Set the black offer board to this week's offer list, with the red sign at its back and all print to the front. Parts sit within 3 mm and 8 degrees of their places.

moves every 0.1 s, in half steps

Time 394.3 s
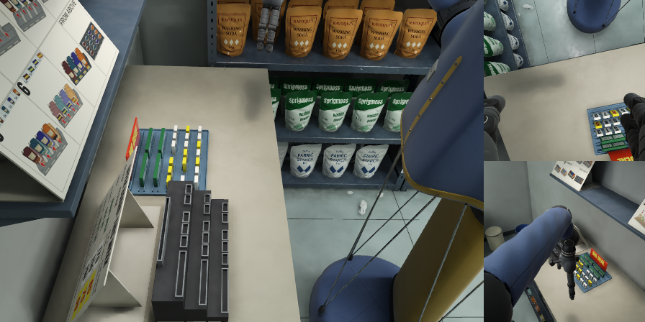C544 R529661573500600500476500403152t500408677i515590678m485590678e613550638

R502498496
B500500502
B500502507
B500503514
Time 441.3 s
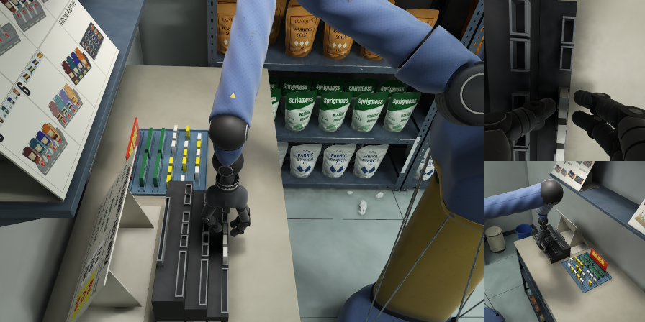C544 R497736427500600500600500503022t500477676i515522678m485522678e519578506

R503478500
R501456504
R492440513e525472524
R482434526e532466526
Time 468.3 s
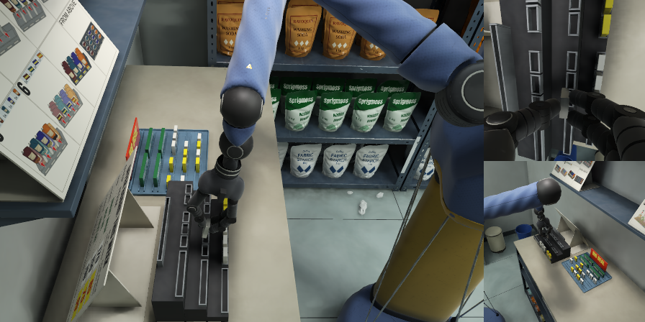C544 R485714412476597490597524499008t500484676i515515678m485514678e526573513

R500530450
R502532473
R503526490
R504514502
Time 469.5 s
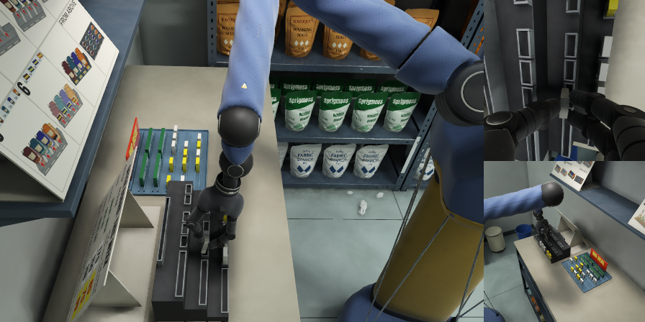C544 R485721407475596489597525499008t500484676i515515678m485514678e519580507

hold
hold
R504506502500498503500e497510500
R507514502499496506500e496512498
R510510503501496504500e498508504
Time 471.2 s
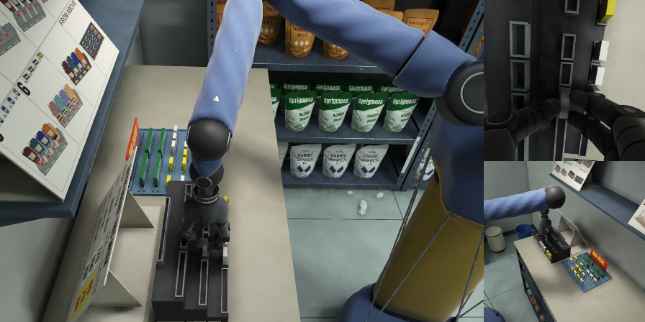C544 R484726407497600498600503504008t500484676i515515677m485514678e513588500

hold
Rt500505498i500496499m500495498
R501498502t500502500i500499500m500498500
Rt500499500i500501500m500501500
Rt500498500i500502500m500502500
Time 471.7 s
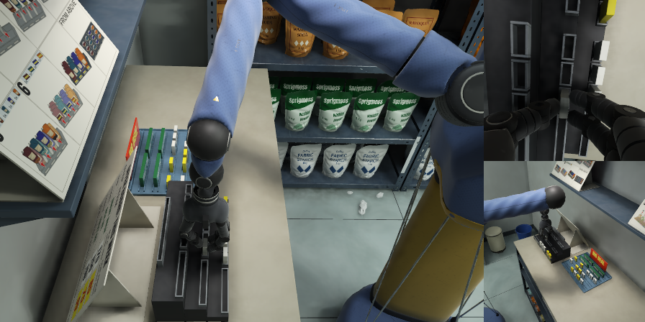C544 R483726406497600498600503504009t500483677i515516678m485515679e512588500

Rt500497500i500503500m500503500
Rt500496500i500504500m500504500
Rt500496500i500504500m500506500
Rt500497500
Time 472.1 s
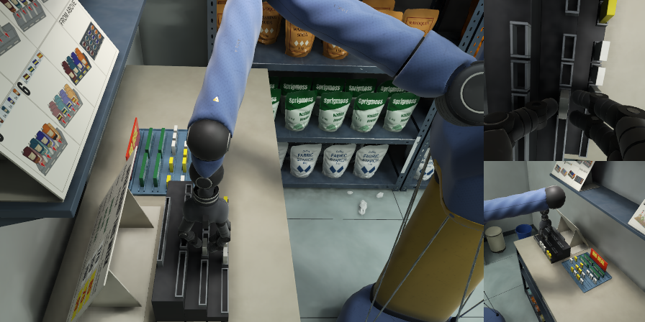C544 R483726407497600498600503504018t500479676i515519678m485519679e512588500

Rt500498500i500502500
hold
R503494500
R504478502
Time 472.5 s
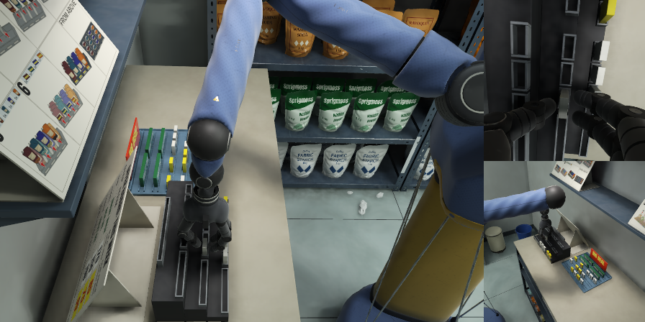C544 R483726407497600498600503504022t500477676i515521678m485522679e512588500

R502462506
R500458520
R497464540
R493474570
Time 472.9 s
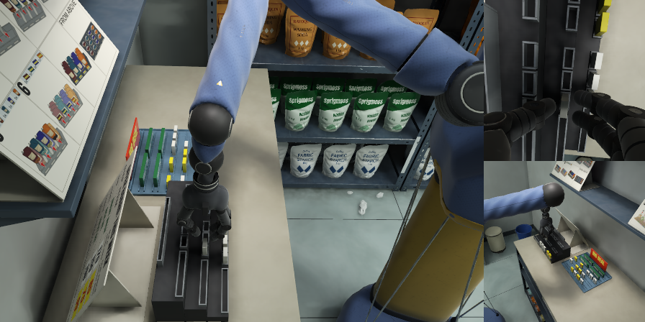C544 R483718412497600498600503504022t500477676i515521678m485522679e516582504

R490482593e547452549
R487486605e551456551
R486486608
R486488611502502499500
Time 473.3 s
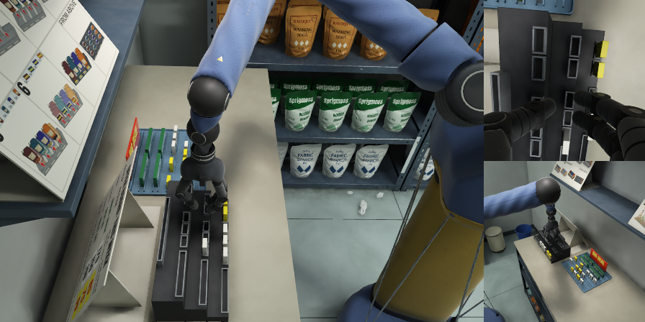C544 R480716434497600498600503504022t500477676i515521678m485522679e527572514

R485488609
R481492607
R478494607e537480530
R475500606502502499500e529488526
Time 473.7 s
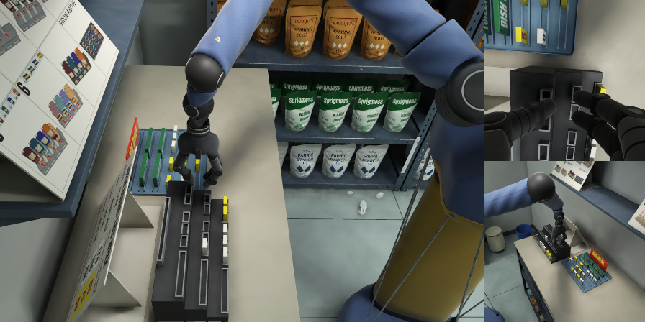C544 R475715457498600499600502503022t500477676i515521678m485522679e538564521

R469502606e522494519
R467506602
R464508602502500499500
R463512600
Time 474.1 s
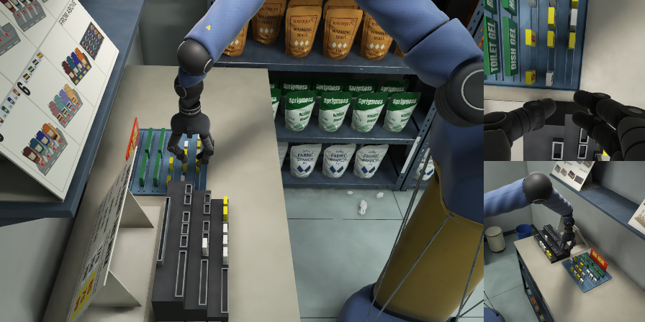C544 R468717479499600499600501503022t500477676i515521678m485522679e543561525

R461516597
R457518595503502500500
R454520595e480528500
R455520594
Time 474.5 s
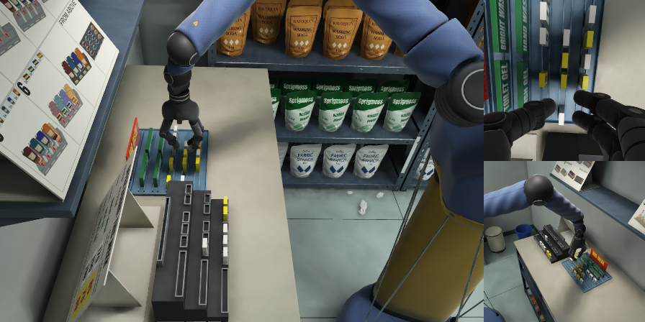C544 R459722500500600500600500502022t500477676i515521678m485522679e542563526

R457522595
R457524590
R460528583503502500500
R469536561
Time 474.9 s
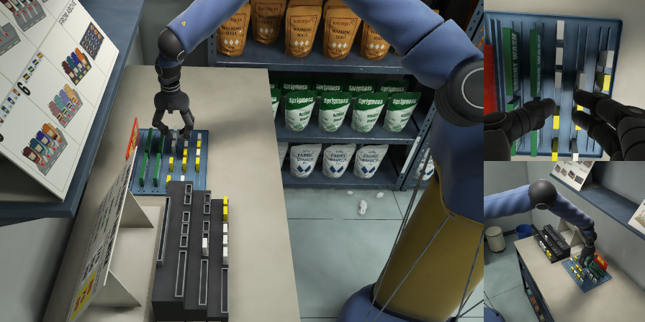C544 R450728518501600500600499501022t500477676i515521678m485522679e538569525

R480540543
R490538520
R499528506501500502500e482538499
R503514498
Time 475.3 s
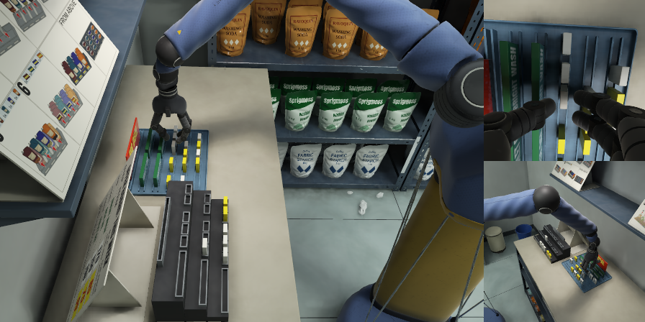C544 R448736523501600500600499501022t500477676i515521678m485522679e535575525

hold
R502498499
hold
hold
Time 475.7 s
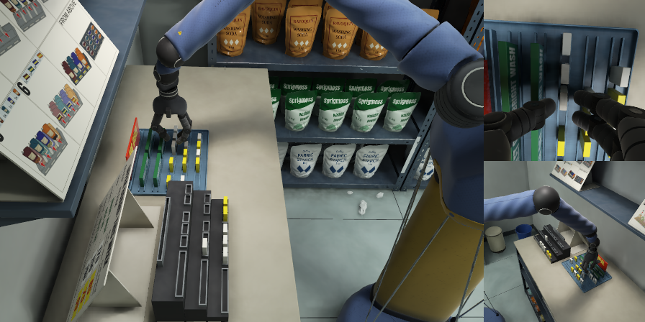C544 R448736523500600501600500501022t500477676i515521678m485522679e535576525

hold
R502496496
R501496494
hold
hold
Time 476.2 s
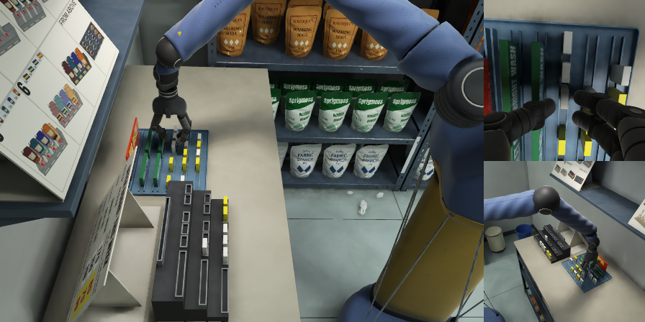C544 R448736522500600501600500501022t500477676i515521678m485522679e534576525

hold
R502514499
R502530499
R500532497500500503500
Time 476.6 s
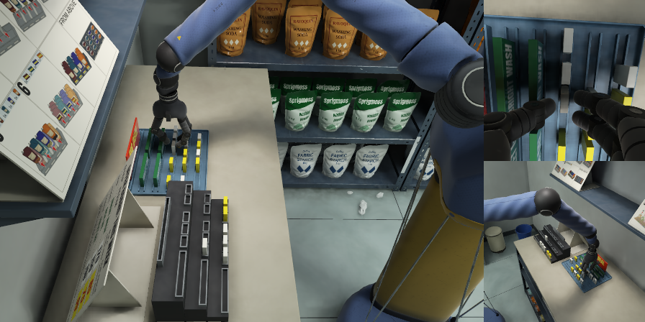C544 R448741522500600500600500501022t500477676i515521678m485522679e533578524

R502520499
R503508498
R503500498500500500500
hold
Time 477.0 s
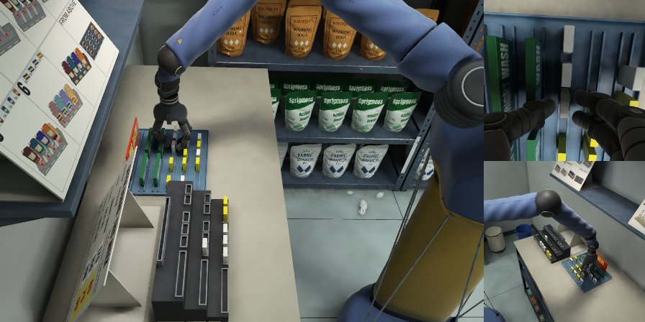C544 R448743522500600500600500501022t500477676i515521678m485522679e533580525

hold
Rt500504500i500497500m500495499
Rt500505500i500496500m500494499
Rt500505500i500496500
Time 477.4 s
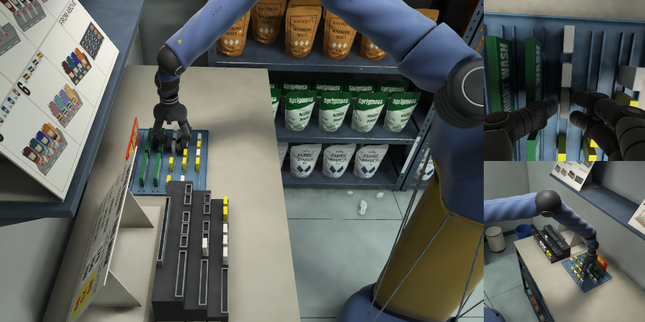C544 R448743522500600500600500501015t500481676i515519678m485518678e533580525

Rt500505500i500496500m500495500
Rt500505500i500496500m500496500
Rt500505500i500496500m500496500
Rt500501500i500499500m500499500
Rt500504498i500497499m500497499
Rt500507497i500495498m500495498
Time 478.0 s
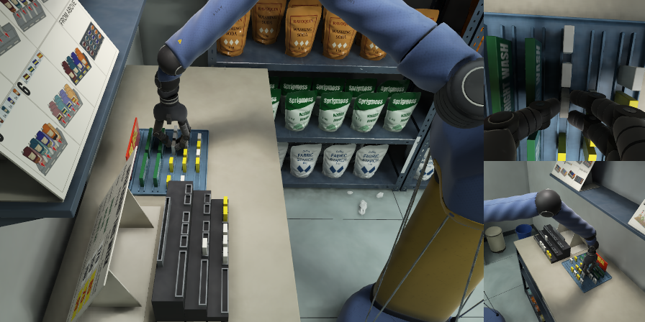C544 R448743522500600500600500501009t500484677i515516678m485515678e533580525

Rt500508496m500494497
R500494497t500508497i500494498m500493498
R502474496m500493498
R504452492
R510432477500500503500i500494498
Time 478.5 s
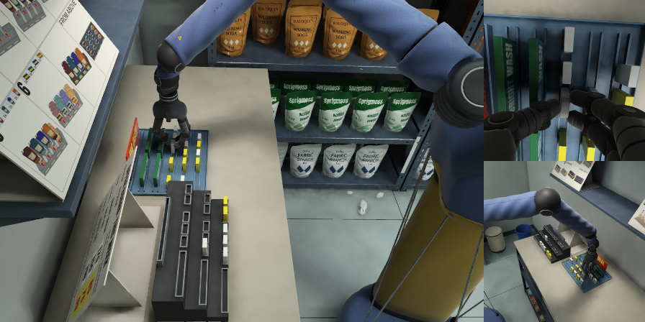C544 R447738522499600500600501501008t500485677i515516678m485514678e534577525

R520424457498500504500e524466509
R528426434498500504500e528466511
R533432418498500504500
R534440409496500505500
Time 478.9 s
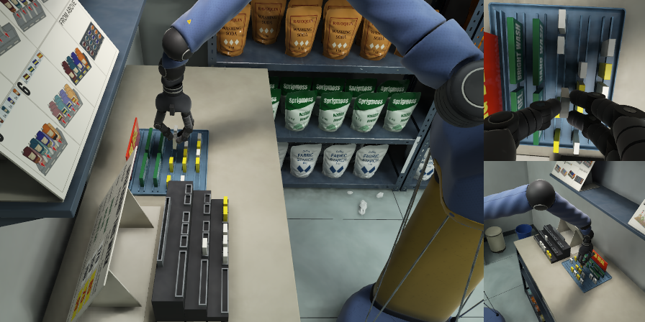C544 R452724509496600499600504501008t500485677i515516678m485514678e542566527

R535442404495500506500
R537444402495500506500
R538446404495500506500
R538450401495500506500e513492508
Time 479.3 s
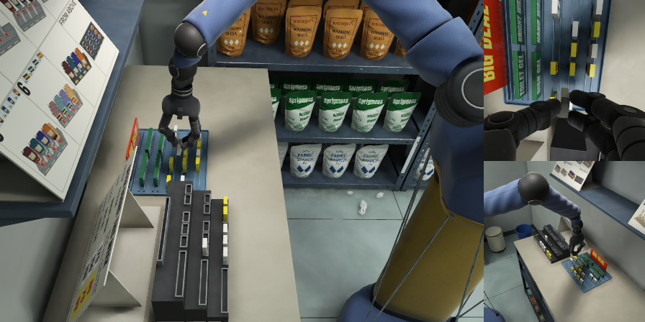C544 R459712489490599497600510501008t500485677i515516678m485514678e549559529

R539458398495502506500
R541466394495502506500
R541476394495500506500
R541484391496500508500
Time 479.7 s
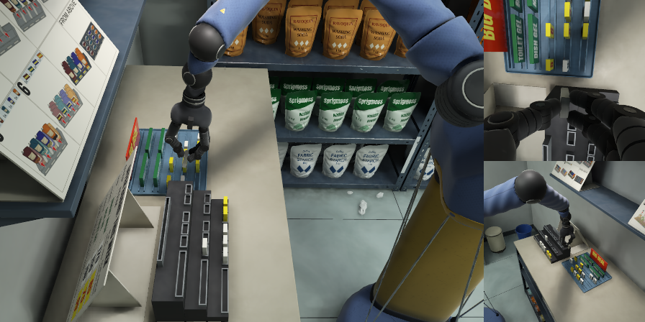C544 R467705468485599494599515500008t500485677i515516678m485514678e551557530

R543494390496500508500e476520491
R544504392495500506500e466530488
R542512393495500506500
R541518394495500506500
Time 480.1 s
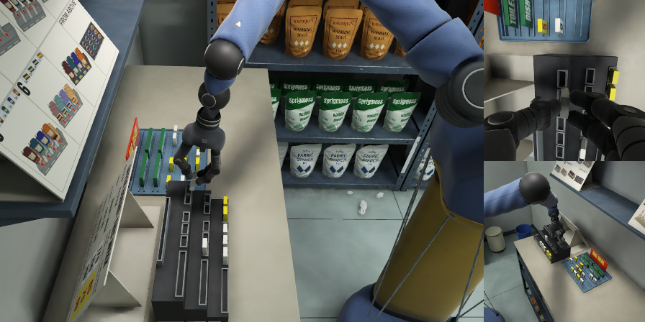C544 R475706445479597492598521499008t500485677i515516678m485514678e546561527

R541522394496500505500
R540526397496500505500
R538530404496500505500
R531538424
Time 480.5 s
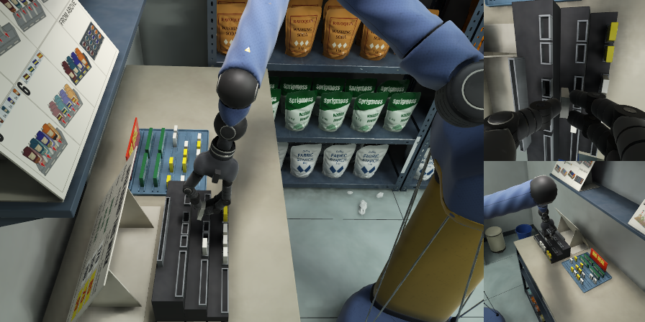C544 R482712424475596490597525498008t500485677i515516678m485514678e533568519

R523544448e450550467
R514540472
R506532491
R504516499
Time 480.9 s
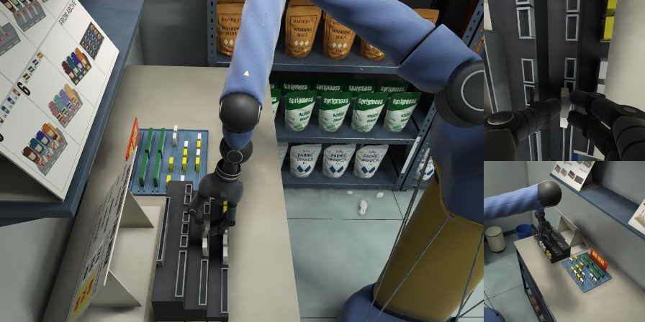C544 R485721416475596489597525498008t500485677i515516678m485514678e525576514

hold
R504496502
hold
hold
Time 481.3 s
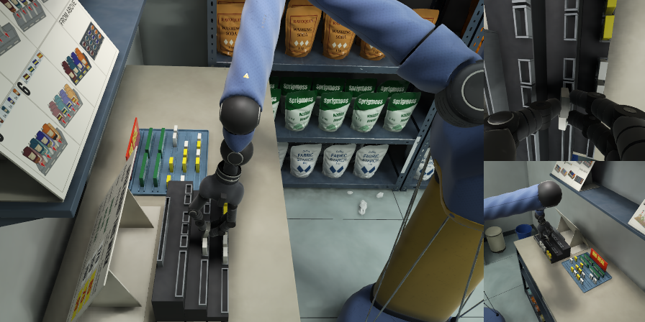C544 R485721416475596489597525498008t500485677i515516678m485514678e525576513

hold
R502496503
hold
R504496502
hold
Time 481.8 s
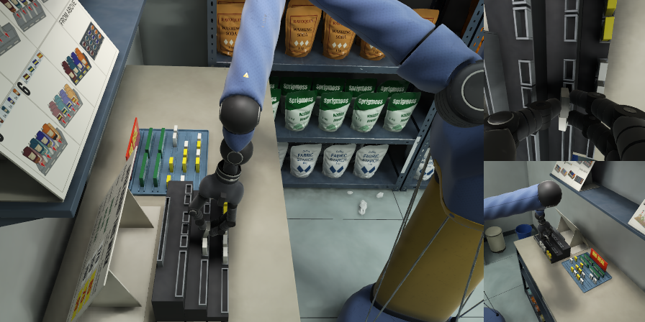C544 R485721417475596489597525498008t500485677i515516678m485514678e526576514

hold
hold
R503506500500498500500
R503512500502496499500
R504510502
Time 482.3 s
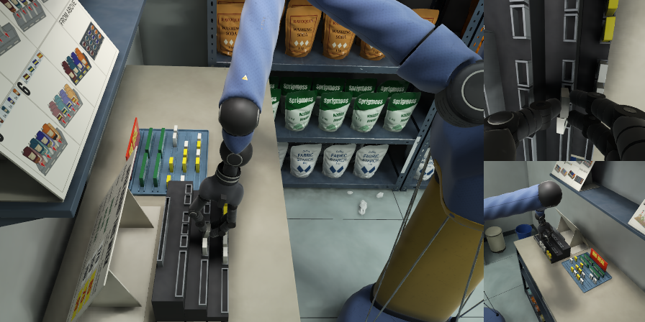C544 R485723417476596489597525500008t500485677i515516678m485514678e525576513

R506502505
R508500507
R508498507500500497500
R501500502504498489500
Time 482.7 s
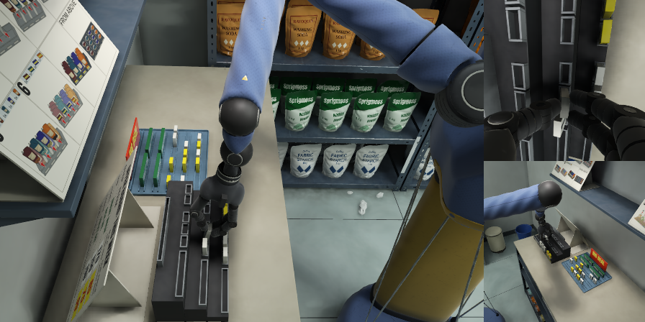C544 R486724418477597489597523500008t500485677i515516678m485514678e525576513

R493502498507498480500
R488506494509498476500
R488506494512498476500
R488506494511500482500
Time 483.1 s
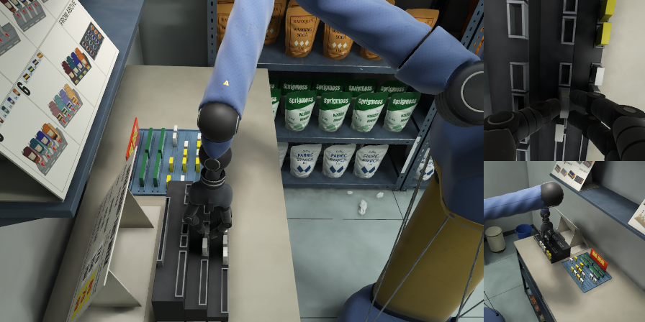C544 R484725417494600496600506503008t500485677i515515678m485514678e520579508

R492504493509500486500
R498502497506500491500
hold
hold
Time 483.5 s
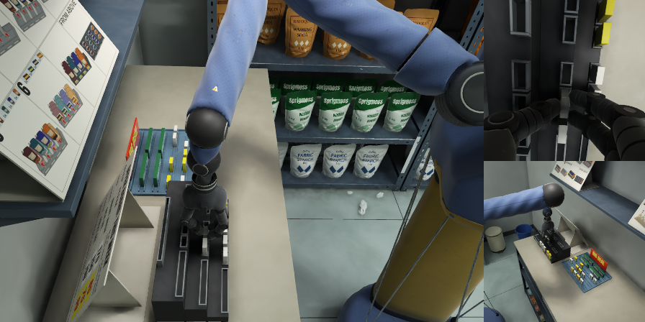C544 R483726416499600499600501503008t500485677i515515678m485514678e517582504

hold
Rt500504499i500497499m500496499
R503498500t500499500i500499500m500499500
Rt500499500i500502500m500502500
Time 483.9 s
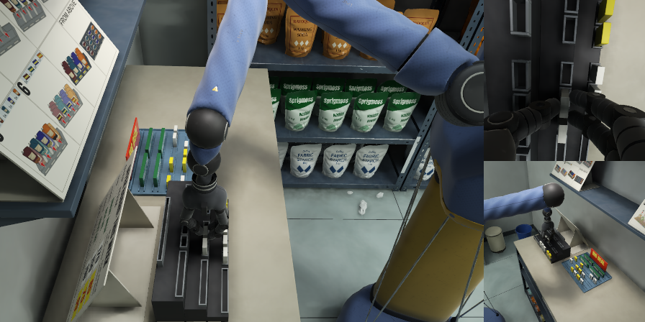C544 R483726416499600499600501503009t500483677i515515678m485515679e517583504

Rt500498500i500503500m500503500
Rt500497500i500504500m500504500
Rt500494500i500506500m500506500
Ri500504500
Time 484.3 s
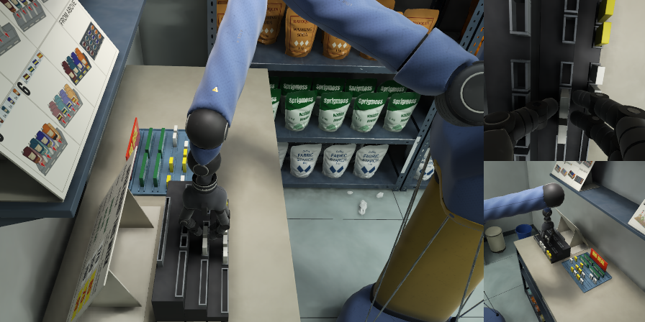C544 R483726416499600499600501503019t500479677i515521678m485520678e517583504

Ri500502500
hold
hold
R501488502
R502470503
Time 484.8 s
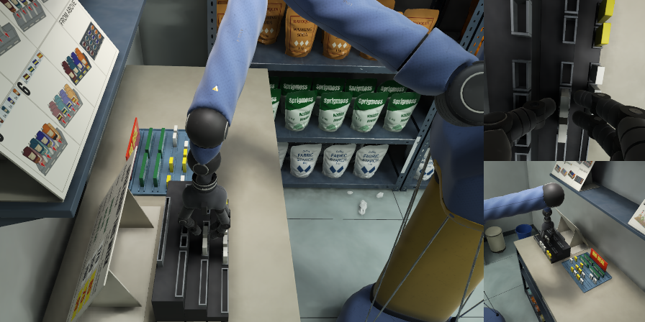C544 R483725416499600499600501503023t500477677i515522678m485522679e517582504

R500456513
R493454528
R483458550e529472528
R472464576e536468535
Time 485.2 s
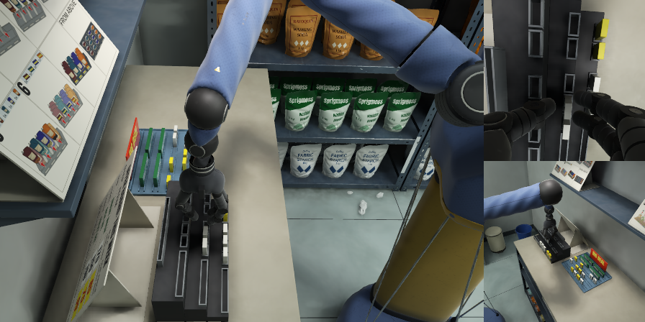C544 R480716424499600499600501503023t500477677i515522678m485522679e522576509

R467468592e542462536
R465472599502502499500e541464534
R466478601
R465488599
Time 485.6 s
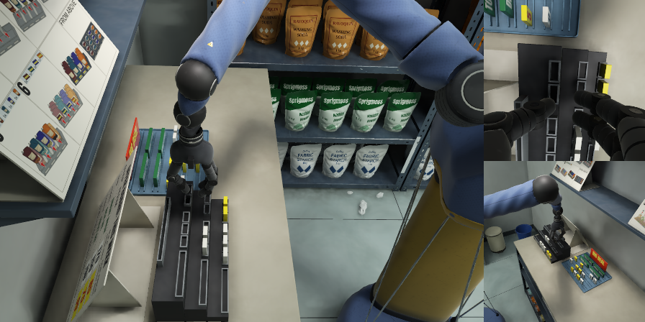C544 R472712445500600499600500502023t500477677i515522678m485522679e532568517

R463498600
R463508600
R465520599
R467534595503502500500
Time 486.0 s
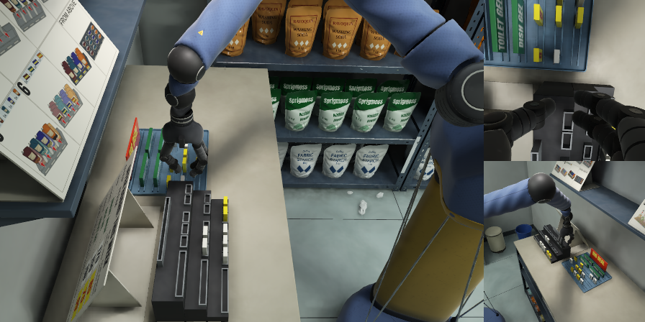C544 R465715466500600499600500502023t500477677i515522678m485522679e537564521

R470548583e488526504
R475562566e478538501
R485568546e474540495
R492566526e470542490
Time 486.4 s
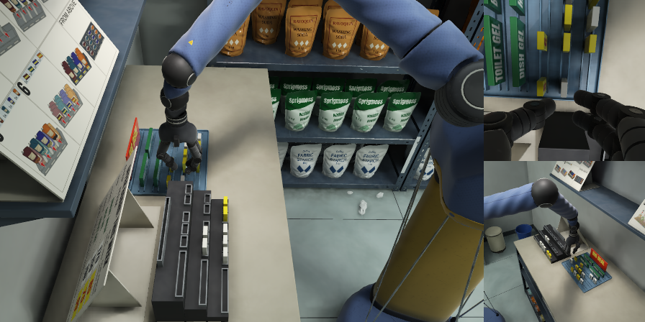C544 R460729479501600500600499501023t500477677i515522678m485522679e534570521

R498552511
R501538502
R502524499
hold
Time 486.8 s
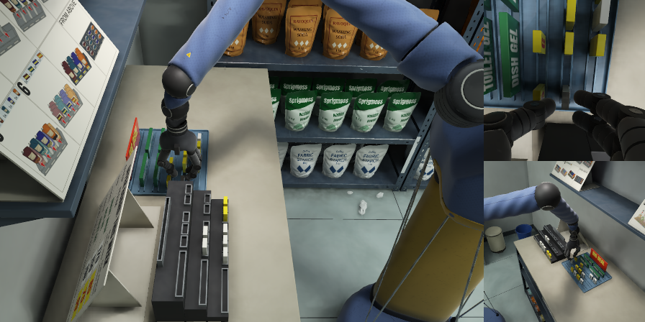C544 R459737480500600501600500501023t500477677i515522678m485522679e531574520

hold
hold
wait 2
R502498496
hold
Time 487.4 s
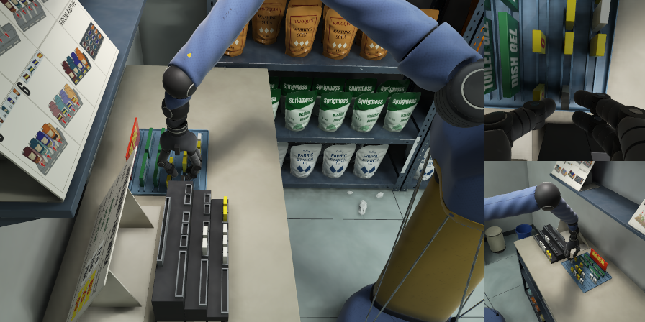C544 R459737480500600501600500501023t500477677i515522678m485522679e531574520

hold
hold
R503512500
R504528502
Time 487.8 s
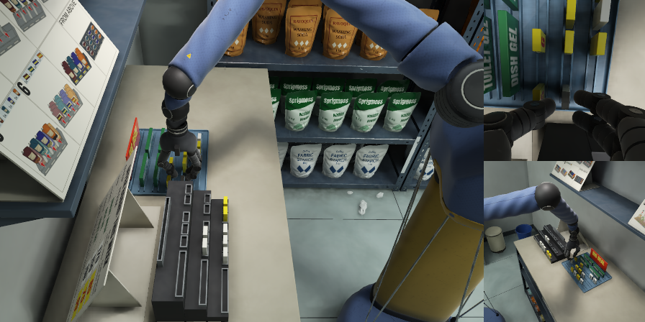C544 R460738480500600501600500501023t500477677i515522678m485522679e530575520

R503530500
R502518499
R503506500
R504500499
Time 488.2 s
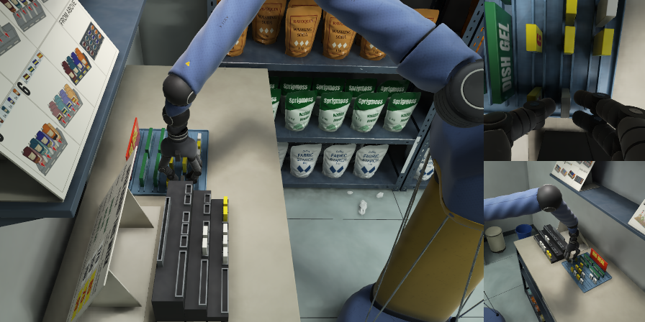C544 R460743480500600501600500501023t500477677i515522678m485522679e529577519

hold
hold
Rt500505499i500496500m500495499
Rt500506499i500495500m500494499
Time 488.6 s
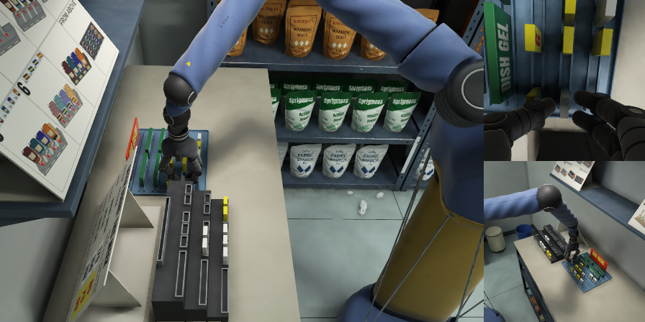C544 R460743480500600501600500501021t500478677i515521678m485521678e529578519

Rt500506500i500495500m500494500
R502496499t500505500i500495500m500495500
Rt500504500i500495500m500495500
Rt500500499i500495500m500498500
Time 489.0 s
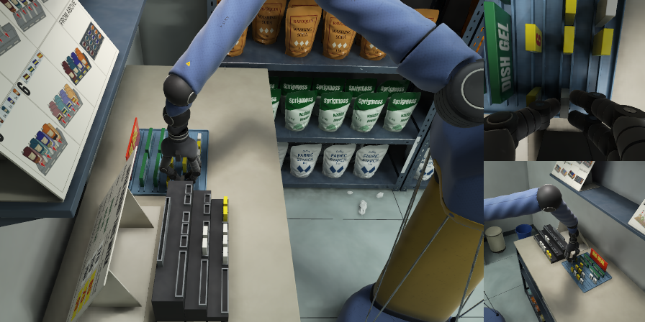C544 R460743480500600501600500501010t500484677i515516678m485515678e529577519

Rt500503499i500498499m500498499
Rt500506497i500497498m500496498
R502494499t500510497i500496498m500495498
R502476499
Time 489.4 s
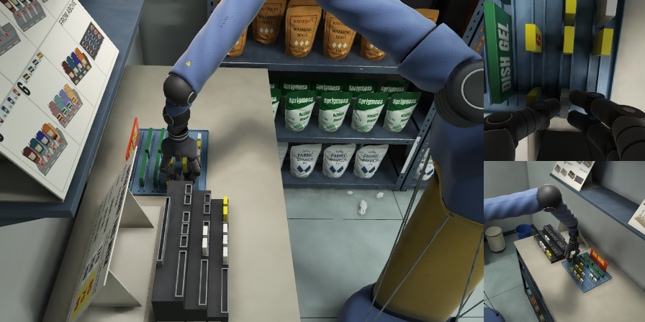C544 R460742480500600501600500501008t500484676i515515678m485515678e529577519

R502452499500500503500t500508497i500495498m500494498e513488510
R503424498498500504500e529470518
R508404494498500507500t500507497e538460521
R512394486496500508500e544454522
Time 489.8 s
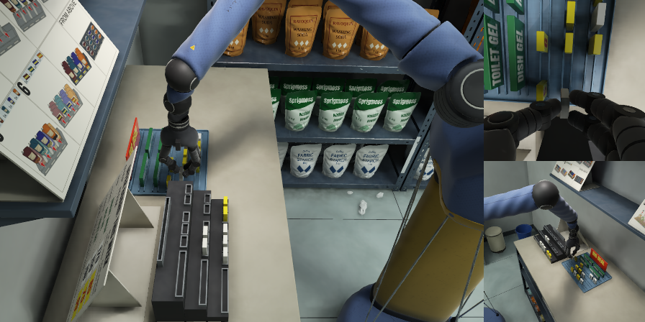C544 R460729479497600500600503501008t500485676i515515678m485515678e536570523

R516396475496502508500e544458522
R521408459494502509500
R528424444494500509500
R536448428494500509500
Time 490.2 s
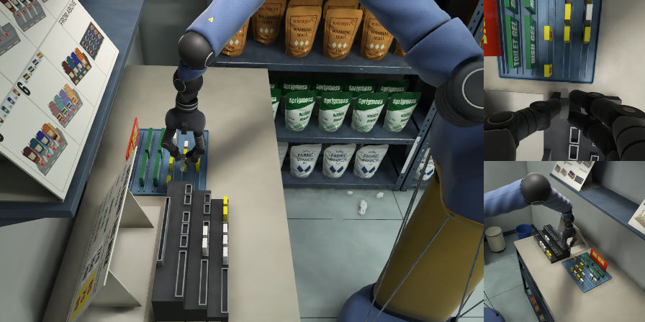C544 R464710471489599497599511500008t500485676i515515678m485515678e547560528

R543468415494500509500
R547486407494500509500
R551500401494500509500e482524499
R551514401494500509500
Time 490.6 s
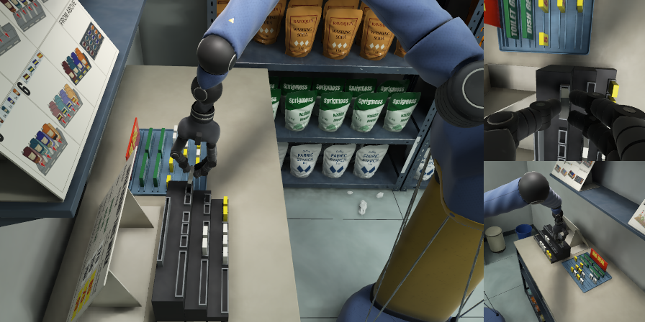C544 R473706453482598493598518500008t500485676i515515678m485515678e547560528

R551526404494500509500
R547534412494502509500
R544536419496502508500
R535536434
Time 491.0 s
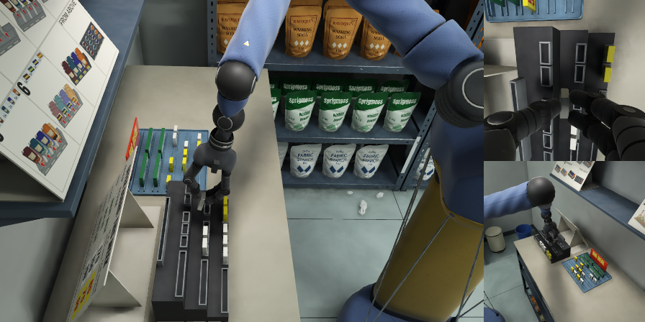C544 R482713434476597491597524498008t500485676i515515678m485515678e539567524

R527536450498498501500
R517534472
R508528491
R504514499
